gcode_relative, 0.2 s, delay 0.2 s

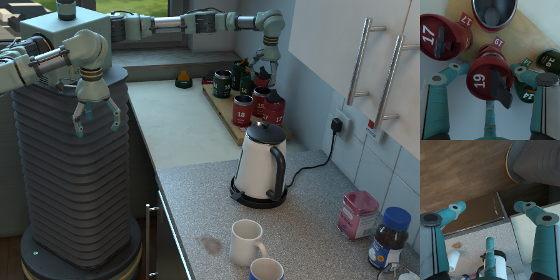R 437 -299 1125, 0 0 -100, 0 100 0, 96, tips 0 -57 147, 48 28 147, -48 28 147. L 589 508 1046, -1 0 -100, -93 -37 1, 78, tips 0 48 146, 42 -24 146, -40 -22 146. Base. Camera 1349 -1183 1827, -44 74 -51, 84 54 6

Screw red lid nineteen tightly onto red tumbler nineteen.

T1 G91 G1 X-0.2 Y-0.4 Z0.0 A0.0 B0.0 C0.0 S96.8
T2 G91 G1 X-0.3 Y-0.4 Z0.3 A0.0 B0.0 C0.0 S63.6
